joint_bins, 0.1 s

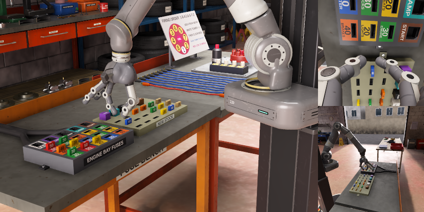R joints 30 25 -25 119 7 40 -9, 353 -386 71, 4 -8 -100, 38 -92 9, 18, tips 0 -22 176, 30 124 157, 0 20 178, -30 125 157. Torso joints 773. Base. Camera 1146 989 563, -55 -78 -29, -82 58 -2

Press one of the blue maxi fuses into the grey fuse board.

138 130 129 128 131 126 118 31 128 128 128 128 128 128 128 128 128 128 128 128 128 128 128 128
